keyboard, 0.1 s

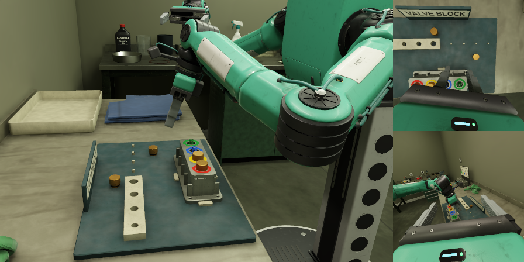R -40 62 1041, -16 13 -98, -99 -1 16, 110. L -55 279 793, -32 95 0, 1 1 100, 42. Camera 424, 1 36 93, 100 -3 0

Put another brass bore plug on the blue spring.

L> a12 f12 w15 e2 z2
